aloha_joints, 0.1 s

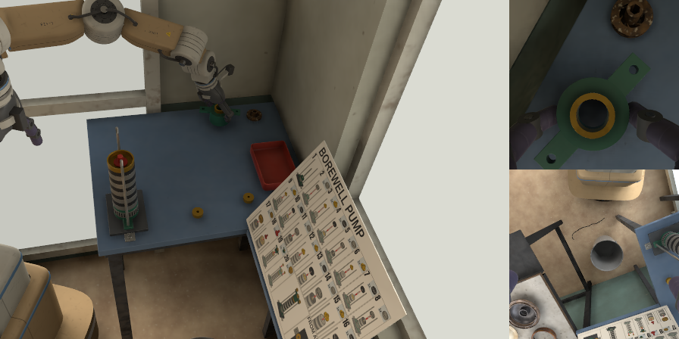R joints 169 -16 -143 66 -51 96 78, 340 -66 443, 0 0 -100, 0 100 0, 126, tips 0 -74 146, 0 74 147. L joints 98 39 -128 43 -58 8 -114, 535 582 43, 22 31 -93, 82 -57 0, 51, tips 0 33 146, 0 -34 146. Torso joints 417. Base. Camera 717 -531 1080, -3 67 -75, 98 18 11
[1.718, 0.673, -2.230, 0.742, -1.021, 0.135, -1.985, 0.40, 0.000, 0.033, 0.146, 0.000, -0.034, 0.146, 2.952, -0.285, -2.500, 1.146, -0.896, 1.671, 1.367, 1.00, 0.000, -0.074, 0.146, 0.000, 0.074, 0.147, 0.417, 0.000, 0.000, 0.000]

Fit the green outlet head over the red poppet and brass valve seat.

[1.830, 0.715, -2.212, 0.881, -1.120, 0.078, -1.957, 0.29, 0.000, 0.004, 0.136, 0.000, 0.008, 0.129, 2.954, -0.282, -2.497, 1.151, -0.899, 1.668, 1.366, 1.00, 0.000, -0.074, 0.146, 0.000, 0.074, 0.147, 0.417, 0.000, 0.000, 0.000]
